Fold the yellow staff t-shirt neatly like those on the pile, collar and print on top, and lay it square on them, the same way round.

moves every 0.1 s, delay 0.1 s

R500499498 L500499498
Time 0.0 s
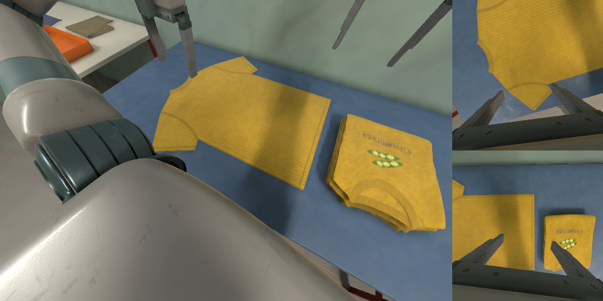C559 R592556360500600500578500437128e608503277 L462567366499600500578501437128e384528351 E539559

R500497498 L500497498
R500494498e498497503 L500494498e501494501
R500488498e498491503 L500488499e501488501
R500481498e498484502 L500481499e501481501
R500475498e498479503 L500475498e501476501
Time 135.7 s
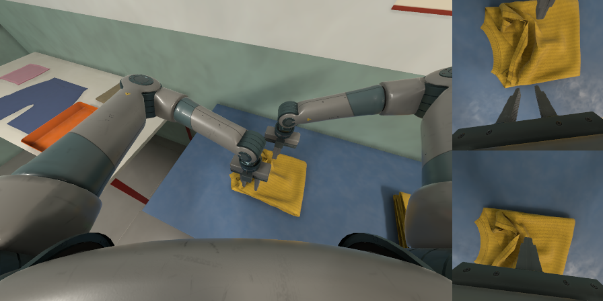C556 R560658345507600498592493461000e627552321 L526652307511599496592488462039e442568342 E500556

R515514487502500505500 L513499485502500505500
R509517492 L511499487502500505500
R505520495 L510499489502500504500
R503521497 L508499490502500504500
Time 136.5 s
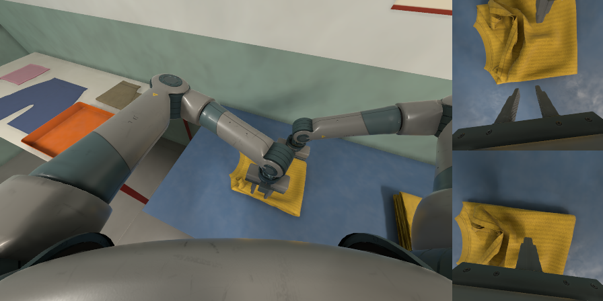C556 R568670340500600500592500461000e635559312 L533652299501600500592499461043e460567340 E500556

R492502502
R490501503
R488500504
R486500504
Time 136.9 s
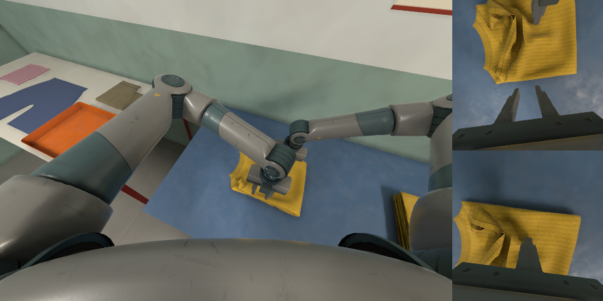C556 R566672341500600500592500461000e634561314 L534652299500600500592500461043e461568340 E500556

R483500506
R480500507e483501515
R478500508
R476499509
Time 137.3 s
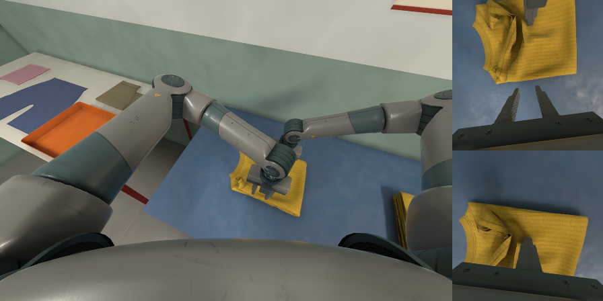C556 R561673343500600500592500461000e630562317 L534652299501600500592499461043e461568340 E500556

R475499510
R474499510
R474499511
R475499511
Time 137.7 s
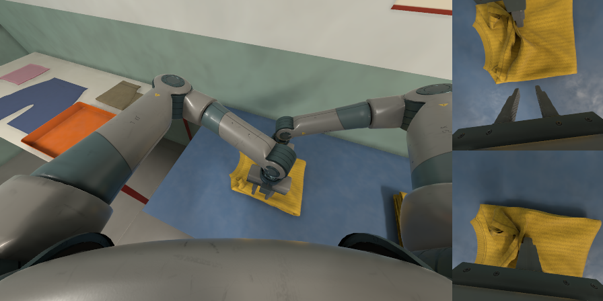C556 R554673346500600500592500461000e623562323 L534652299501600500592499461043e462568340 E500556

R476499510
R478499509
R480499508
R482499507
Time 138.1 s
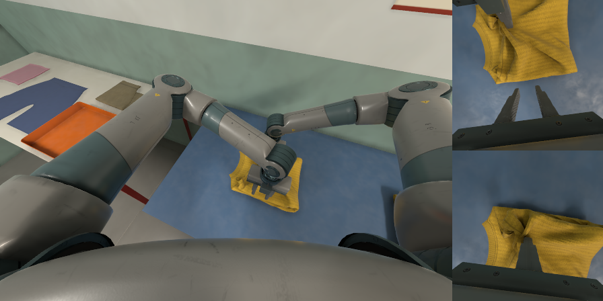C556 R546673350500600500592500461000e616564327 L534652299501600500592499461043e462567340 E500556

R485499506
R487499504
R489499504
R491499503
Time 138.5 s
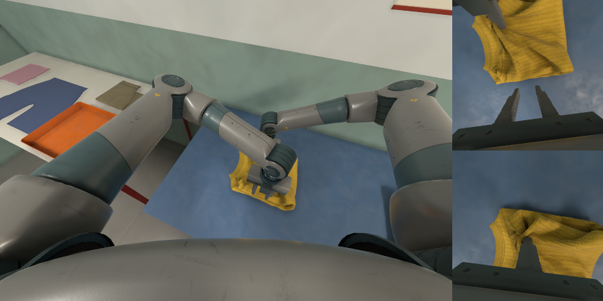C556 R541673352500600500592500461000e612564329 L534652299501600500592499461043e462567340 E500556

hold
hold
hold
hold
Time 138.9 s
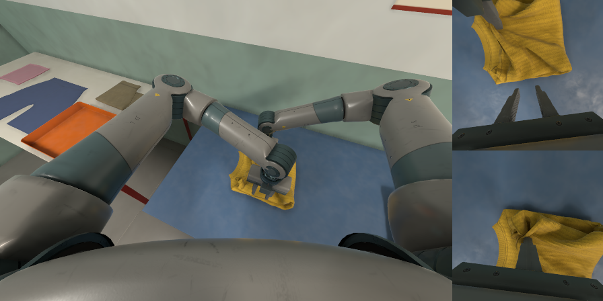C556 R539673353500600500592500461000e610565330 L534652299501600500592499461043e462568340 E500556

hold
hold
R498499499 L498499499
hold
R497499499 L497499500
R498499500
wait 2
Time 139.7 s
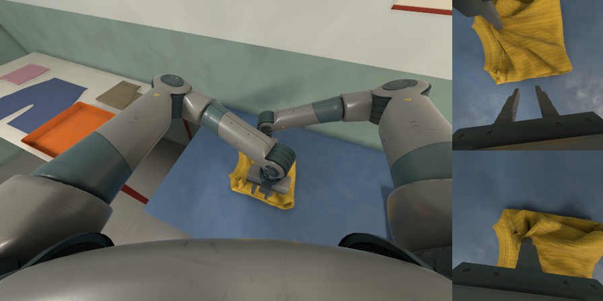C556 R539673353500600500592500461000e610565331 L534652299501600500592499461043e461567340 E500556

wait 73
R501499498
R504499496
R507499495e504497498
R509500494
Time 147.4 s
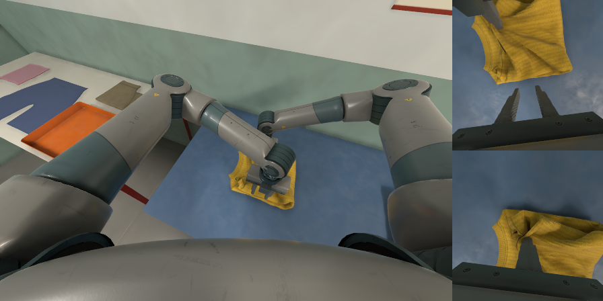C556 R539673353500600500592500461000e610565330 L534652299501600500592499461043e461567340 E500556

R512500493
R516500491
R519500490
R522499489
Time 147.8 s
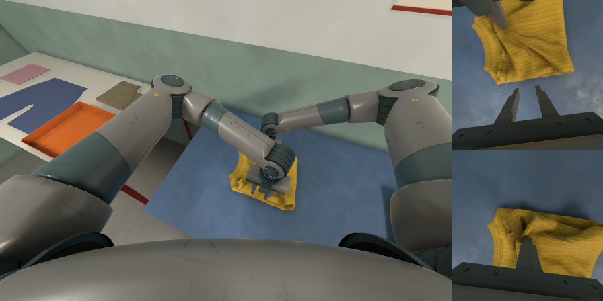C556 R543673351500600500592500461000e614564329 L534652299501600500592499461043e461568340 E500556

R524499488
R525499488
R524499487
R524499488
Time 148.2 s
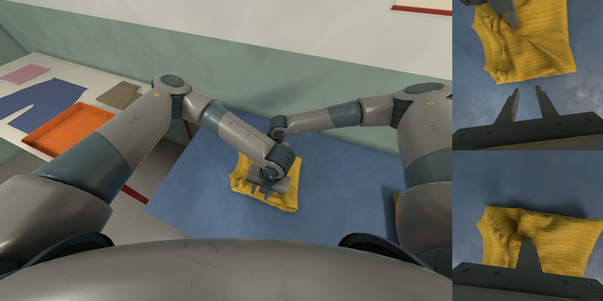C556 R551673348500600500592500461000e620563324 L534652299501600500592499461043e461568340 E500556

R522499489
R520499490
R516499491
R513499492
